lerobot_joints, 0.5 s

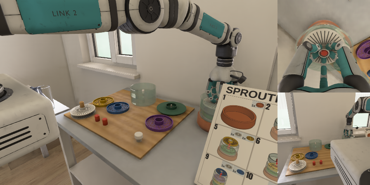R joints 14 79 30 0 72 -104, 787 -186 124, -1 0 -100, 0 100 0, 28, tips 0 -21 147, 21 -7 146, 13 18 146, -13 18 147, -21 -7 146. Torso joints 734. Base. Camera 81 -386 434, 67 64 -36, 67 -74 -6
{"j1.pos": 14.4, "j2.pos": 79.1, "j3.pos": 29.5, "j4.pos": -0.1, "j5.pos": 71.5, "j6.pos": -104.4, "grip.pos": 17, "thumb_x.pos": 0.0, "thumb_y.pos": -20.7, "thumb_z.pos": 146.5, "index_x.pos": 20.5, "index_y.pos": -6.6, "index_z.pos": 145.8, "middle_x.pos": 13.2, "middle_y.pos": 18.2, "middle_z.pos": 146.3, "ring_x.pos": -13.0, "ring_y.pos": 17.8, "ring_z.pos": 146.7, "little_x.pos": -20.7, "little_y.pos": -6.7, "little_z.pos": 145.9, "t1.pos": 733.7, "forward.pos": 0.0, "left.pos": 0.0, "turn_left.pos": 0.0}

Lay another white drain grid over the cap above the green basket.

{"j1.pos": 14.4, "j2.pos": 80.7, "j3.pos": 28.6, "j4.pos": -0.1, "j5.pos": 70.7, "j6.pos": -104.4, "grip.pos": 18, "thumb_x.pos": 0.0, "thumb_y.pos": -21.7, "thumb_z.pos": 146.6, "index_x.pos": 21.7, "index_y.pos": -6.7, "index_z.pos": 145.9, "middle_x.pos": 13.4, "middle_y.pos": 19.3, "middle_z.pos": 146.4, "ring_x.pos": -13.0, "ring_y.pos": 19.0, "ring_z.pos": 146.7, "little_x.pos": -21.6, "little_y.pos": -6.7, "little_z.pos": 145.9, "t1.pos": 733.7, "forward.pos": 0.0, "left.pos": 0.2, "turn_left.pos": 0.0}
